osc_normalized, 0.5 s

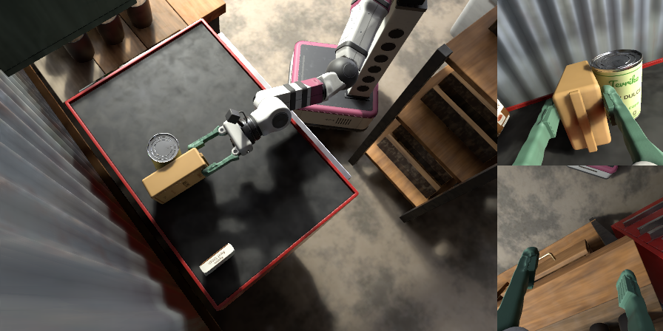R 541 30 35, 0 0 -100, 0 100 0, 100. L 486 784 86, 78 60 -16, 61 -79 0, 53. Camera 372 1112 1030, 0 -33 -95, -99 -11 4

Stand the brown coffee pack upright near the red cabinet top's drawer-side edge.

[0.000, 0.001, 0.000, 0.000, 0.000, 0.000, -1.00, 0.193, -0.285, 0.003, 0.003, -0.001, -0.205, 0.12]
